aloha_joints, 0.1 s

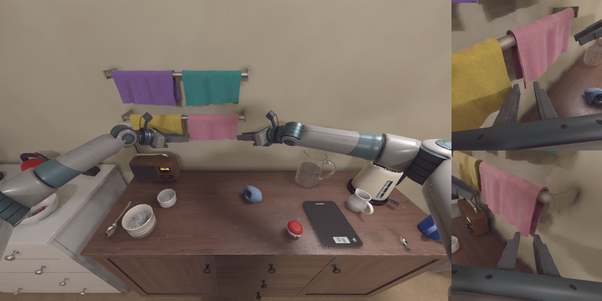R joints 91 42 -96 100 55 -23 38, 793 -80 429, 66 62 -42, 68 -73 0, 29. L joints 67 52 -62 97 81 -36 -4, 789 206 422, 66 -62 -42, -68 -73 0, 30. Torso joints 751. Base. Head 0 35. Camera 145 1 801, 82 0 -58, 0 -100 0
[1.176, 0.904, -1.086, 1.695, 1.415, -0.628, -0.074, 0.23, 1.580, 0.740, -1.675, 1.739, 0.966, -0.408, 0.657, 0.23, 0.751, 0.000, 0.000, 0.000, 0.000, 0.610]

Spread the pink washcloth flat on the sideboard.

[1.177, 0.865, -1.095, 1.660, 1.393, -0.621, -0.069, 0.23, 1.570, 0.700, -1.677, 1.693, 0.958, -0.400, 0.661, 0.23, 0.750, 0.000, 0.000, 0.000, -0.002, 0.610]
